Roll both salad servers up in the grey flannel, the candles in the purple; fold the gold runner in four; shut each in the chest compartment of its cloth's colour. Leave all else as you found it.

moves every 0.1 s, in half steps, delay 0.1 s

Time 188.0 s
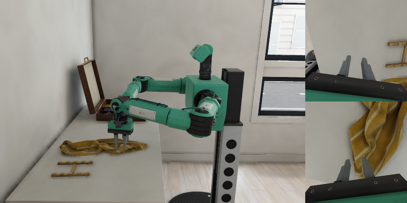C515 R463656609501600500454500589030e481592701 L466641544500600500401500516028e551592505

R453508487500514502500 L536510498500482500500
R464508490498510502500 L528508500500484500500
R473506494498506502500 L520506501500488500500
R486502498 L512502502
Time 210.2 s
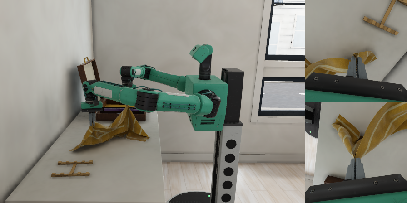C515 R460623677500600500414500449002e488581766 L420632603500600499405499470003e496580548

R480486540500464502500 L529468505502482500500
R480486538500462502500 L529470505500482498500
R477486536502462500500 L529472505500482498500
R477484536502464500500 L529472505500482500500e509482494
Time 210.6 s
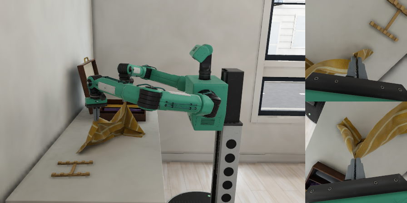C515 R455620686500600500432500427002e490582771 L426625604500600500410500457003e499577545

R479484532500464500500 L529474505500482500500
R478484530500462502500e506496509 L529474505500482500500
R478486528500462502500e509478509 L527476506500482500500
R478486526500464500500e509474507 L527476506500482500500
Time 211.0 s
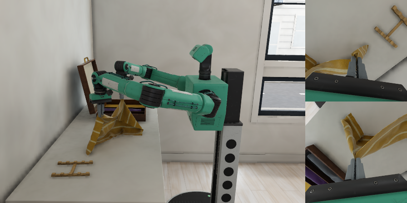C515 R450617693500600500455500410002e492582774 L432620605500600499416499445003e502573543

R477484524500464500500 L530476507500482500500
R477484522500464502500 L528478508502484500500
R479486520500468502500 L526482508502486500500
R480488517500472500500 L523484506500486498500
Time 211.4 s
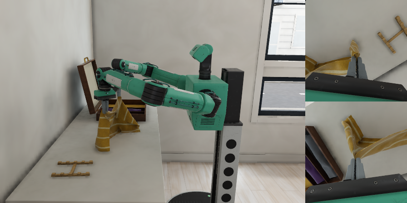C515 R444614698500600500482500402002e493578775 L438615606499600500424499435003e504570541

R486492512500478500500 L519488505500488498500
R491494509500484502500 L513492504500492500500
R497496505500490502500
R500496502 L504496501
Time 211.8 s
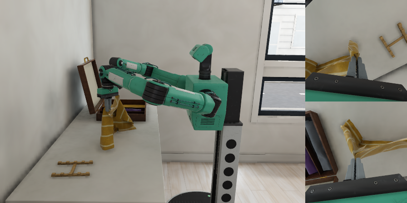C515 R440612701500600500500500400002e493579775 L441613607500600500430500428003e505569540

hold
hold
hold
hold
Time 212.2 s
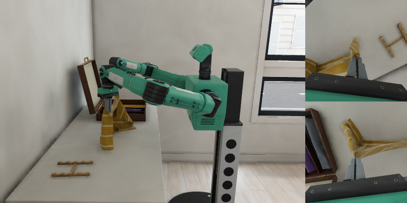C515 R440612701500600500501500400002e493579775 L442613607500600500430500428003e506569540

L504500499
R504498499
L502498498
hold
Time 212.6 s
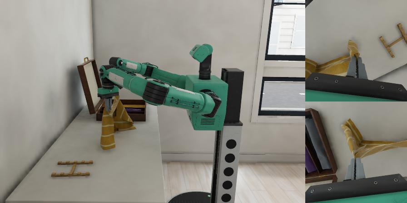C515 R440612701500600500501500400002e493578775 L442613607500600500430500428003e506569540

R502500500
hold
R502498500
hold
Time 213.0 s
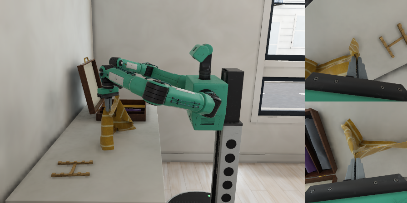C515 R440612701500600500501500400002e493579775 L442613607500600500430500428003e506569540

R502494502 L502494502
R502484502e499486496 L502486502e497486505
R504474499e497474496 L504474501e497474505
R504462499500500500500e497464496 L504462499e496464503
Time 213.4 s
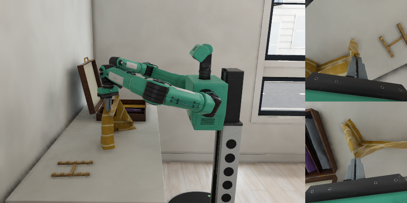C515 R440611701500600500501500400002e493577775 L442612607500600500430500428003e506568540

R502456502e497460496 L504454499e497460505
R502448502e497458494 L502448500e497458507
R502452500e497460494 L502452502e495462507
R502456500e497462494 L502456502e495464505
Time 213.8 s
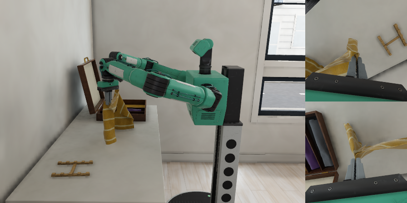C515 R440601701500600500501500400002e494568775 L442602607500600500430500428003e506559540

R502460502e497464496 L502460500e495464505
R502458502e497464496 L502458500e497462505
R504460499e497466496 L502460500e497464505
R504462499e497466496 L502462502e495466505
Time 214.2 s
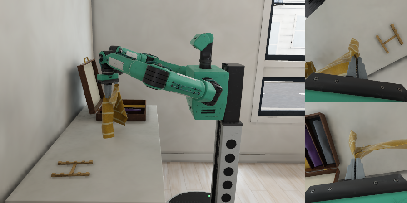C515 R440592701500600500501500400002e494559775 L442593607500600499430500428003e506550540

R502464502e497464496 L502464502e494466503
R502460502e497462496 L502460500e496462503
R502458500e497462496 L502456500e497460505
R502460500e497464496 L504458499e497464505
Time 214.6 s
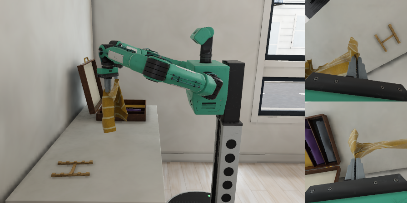C515 R440584701500600500501500400002e494551775 L442585607500600500430500428003e506542540

R502464502e497466496 L504464501e494466503
R504460501e497462496 L502460502e495464505
R504458499e497462496 L502458500e495462505
R502458500e497464496 L504460499e497462505
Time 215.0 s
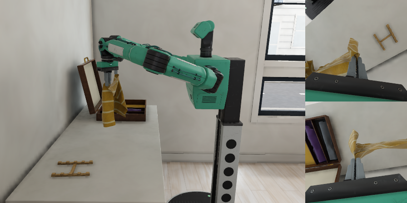C515 R440575701500600500501500400002e494542775 L442576607500600500430500428003e506533540

R502460502e497464496 L504462499e497464505
R504462501e497466496 L502462502e495466505
R504462499e495466497 L502462502e495466505
R502468500e495466497 L502466502e494466503
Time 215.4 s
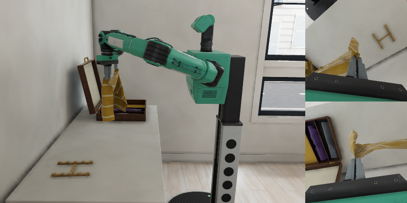C515 R440567701500600500501500400002e494534775 L442568607500600500430500428003e506525540

R502478502e498474498 L502476500e494474503
R502488502 Le496486503
hold
hold
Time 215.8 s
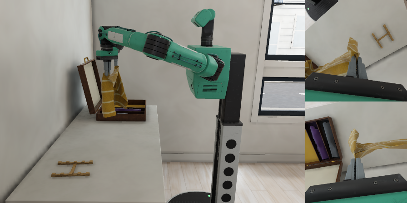C515 R440562701500600500501500400002e494528775 L442563607500600500430500428003e506519540

hold
L504494501
hold
hold
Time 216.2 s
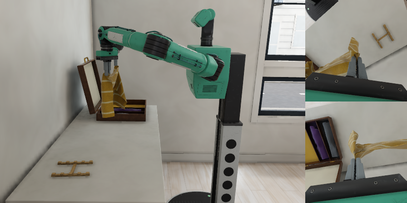C515 R440562701500600500501500400002e494528775 L442563607500600500430500428003e506519540

hold
hold
hold
hold
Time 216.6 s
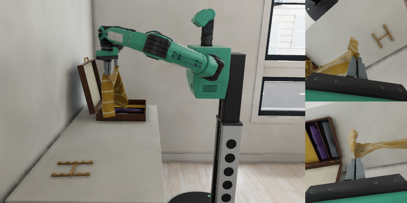C515 R440562701500600500501500400002e494528775 L442563607500600500430500428003e506519540

hold
hold
hold
hold
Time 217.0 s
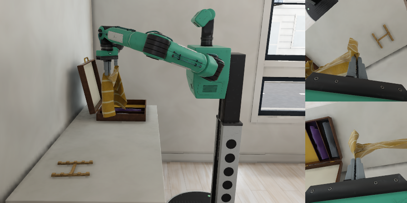C515 R440562701500600500501500400002e494528775 L442563607500600500430500428003e506519540

hold
hold
hold
hold
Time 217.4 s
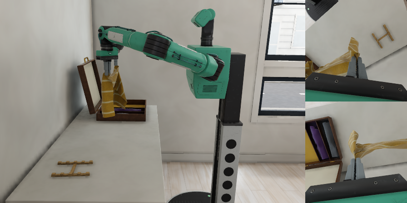C515 R440562701500600500501500400002e494528775 L442563607500600500430500428003e506519540

hold
hold
hold
hold
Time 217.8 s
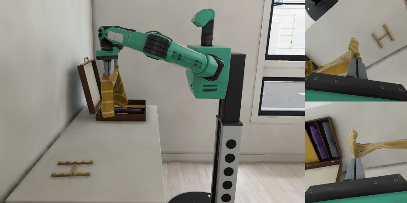C515 R440562701500600500501500400002e494528775 L442563607500600500430500428003e506519540

hold
hold
hold
hold
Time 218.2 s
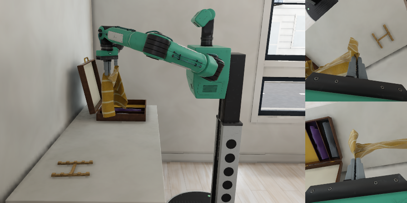C515 R440562701500600500501500400002e494528775 L442563607500600500430500428003e506519540

hold
hold
hold
R493498507500496500500 L493498505500506500500
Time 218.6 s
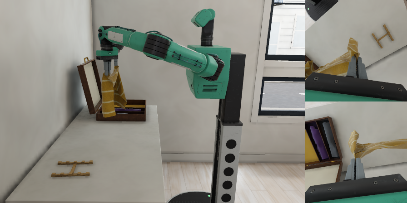C515 R440562701500600500501500400002e494528775 L442563607500600500430500428003e506519540

R482498515500492500500 L481498511500516500500
R473500520500488500500 L472498517500524500500
R466500526500484500500 L465500522500530500500
R462500526500482500500 L463500524500534502500
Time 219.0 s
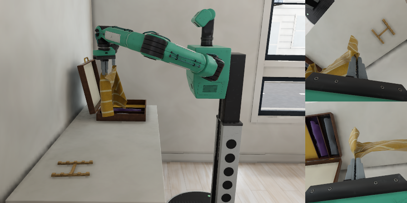C515 R435562704500600500508500400002e493529775 L437563610500600500421500439003e503519543

R462500526500482502500 L463496522500534502500
R464498526500482502500 L463496520500534502500
R464498526500484500500 L463498520498534502500
R464500526500484500500 L463498522498532500500e473502549
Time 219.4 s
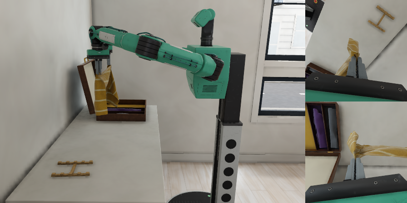C515 R426562710500600500522500402002e492529774 L427563615500600500408500462003e497521551

R464500528500482502500 L463498522500534500500e475500548
R464498528500482502500 L463498520500534502500
R464498526500484502500 L464498518500532502500
R467498523500486502500 L468498515498530500500
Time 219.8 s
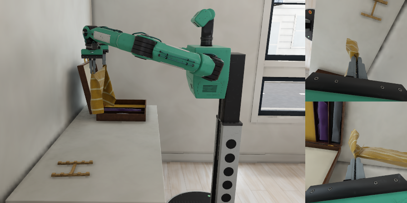C515 R417562716500600499535499406002e491530771 L418563620500600500401500486003e492521561

R473498520500488502500 L472496515498526502500
R478498518502490502500e488508478 L480496511498520502500
R486498514502492500500e489522480 L487498506500514500500
L494498501500508500500
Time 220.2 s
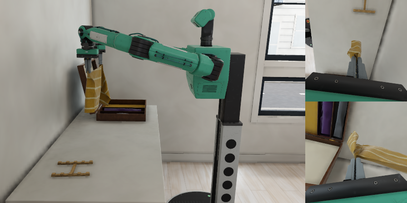C515 R410563720500600500543500410002e489530768 L412563623500600500400500505003e488522569

hold
R504498501
hold
hold
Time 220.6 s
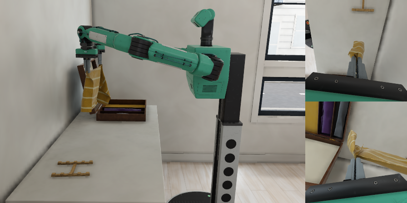C515 R410563720500600500544499410002e488532767 L411562624500600501400500507003e488522571

hold
hold
hold
hold
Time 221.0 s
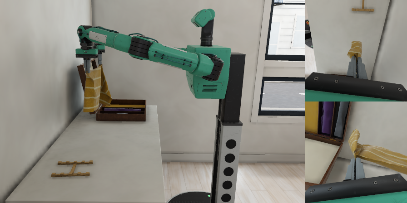C515 R410563720500600500543499410002e488532767 L411562624500600501400500507003e488522571

hold
hold
hold
hold
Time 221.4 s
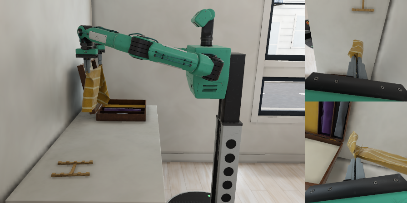C515 R410563720500600500544499410002e488532767 L411562624500600501400500507003e488522571

hold
hold
hold
hold
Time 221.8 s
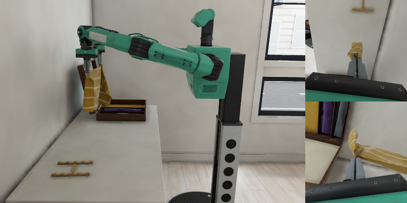C515 R410563720500600500544499410002e488532767 L411562624500600501400500507003e488522571

hold
hold
hold
hold
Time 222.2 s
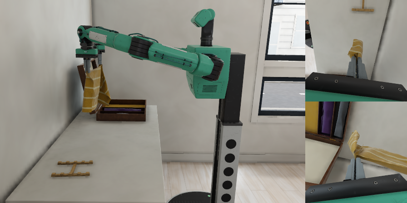C515 R410563720500600500544499410002e488532767 L411562624500600501400500507003e488522571

hold
R525496502 L524498496498498500500
R547496503 L546500499498496500500
R567496504500500502500e526494549 L569498499500494500500e519494456
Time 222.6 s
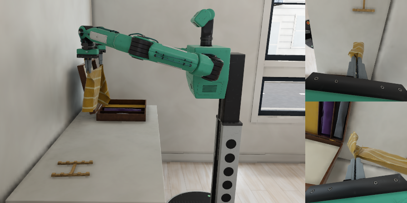C515 R412563720500600500543500410002e489532768 L414563624500600500400500507003e488522569

R583496503e533488556 L583498501500492500500
R590498504e535496555 L589498502500492500500
R588500504 L589500502500492498500
R586500505502500498500 L585502503500492498500
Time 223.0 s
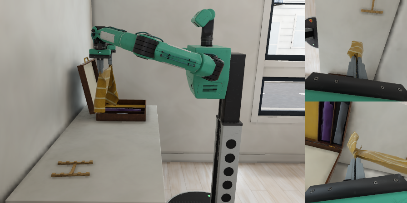C515 R430563721499600499544500410002e497531781 L431563625499600500400499502003e494520558

R585500503 L585502503500492498500
R587500502 L587500502500492498500e523494466
R589500502 L589498502500492500500e524490470
R592498504 L592498504500492500500e522494472
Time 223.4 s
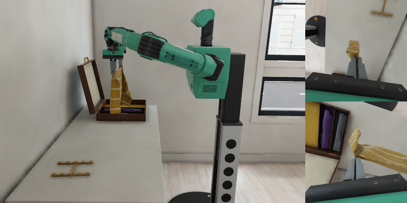C515 R447564722499600500544500410002e504533791 L449563626499600500400499496003e499520549

R592498504 L590500504500492498500e519496477
R587500502500500500500 L588500504500492498500
R587502500 L587502502500492498500
R587502500 L587502502500492498500
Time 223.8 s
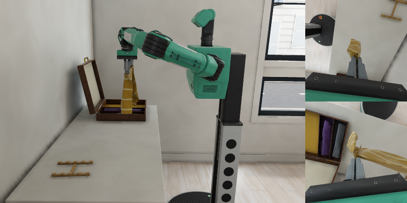C515 R466564723499600500544500410002e512534800 L468564627499600500400499491003e504518542

R589500502e532496525 L590500504500490498500e518488485
R589500502e534494525 L590500504500490500500
R589500502 L588500504500492500500
R581500501502500500500 L580500504500494498500
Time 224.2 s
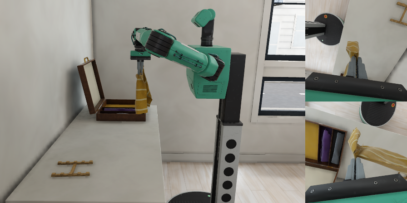C515 R485564723499600500544500410002e520534806 L486564628499600500401499485003e508516539

R569500501 L569500503500494498500
R555500501 L553502502500494500500
R540500500 L540500500
R524500500 L524498498
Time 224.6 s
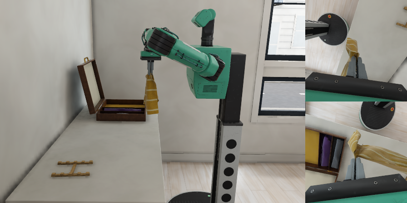C515 R498564724499600500544501410002e525534810 L499565629499600500402499481003e510514537

L510498498500498498500
hold
L502500500
hold
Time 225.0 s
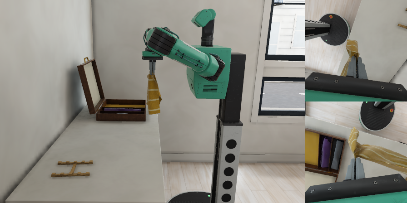C515 R500565724499600500544501410002e526534810 L501564629500600499402500481003e511514537

hold
R504498497
R504498497 L504498497
hold
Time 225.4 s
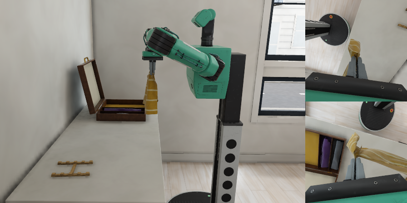C515 R500564724499600500544501410002e526534810 L501564629500600499402500481003e511514537

hold
hold
hold
L504500499
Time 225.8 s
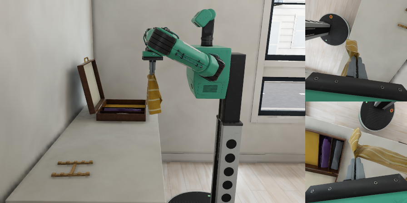C515 R500565724499600500544501410002e526534810 L501564629500600499402500481003e511514537

R504504497 L504504499
R504514497e500512500 L504514497e502512500
R502524500e500524500 L502526498e504524499
R502534500e500538500 L502534498e500538500
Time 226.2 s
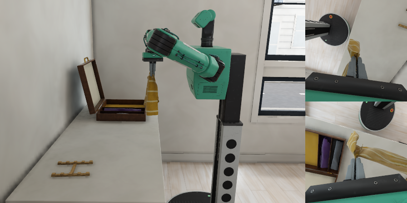C515 R500567724499600500544501410002e526535810 L501567629500600499402500481003e511515537

R502542500e498542500 L502542500e498544500
R502550500e498548500 L502552500e496548501
R502544500e498544500 L504546499e498546500
R504540497e498542498 L504542497e498544500
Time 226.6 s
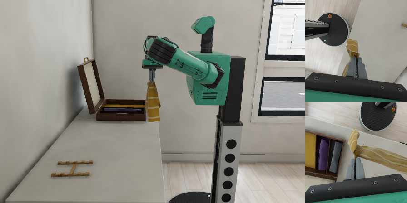C515 R500577724499600500544501410002e526544810 L501578629500600499402500481003e511524537

R504536497e498540498 L504536497e500540500
R504538497e498540498 L502538500e500540500
R504540499e498544498 L502540500e498544500
R502540500e498544500 L502540500e498544500
